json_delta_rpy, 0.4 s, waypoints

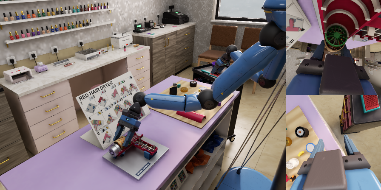R 501 -386 120, 46 -19 -87, -37 -93 0, 68. L 550 640 82, 0 71 -71, -100 0 0, 54. Base. Camera -43 1165 730, 57 -68 -46, -78 -63 -4

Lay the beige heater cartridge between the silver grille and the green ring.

{"right": {"position": {"x": -0.2, "y": -0.2, "z": 0.0}}, "left": {"position": {"x": -0.5, "y": -0.1, "z": -4.8}, "grip": 0.47}}
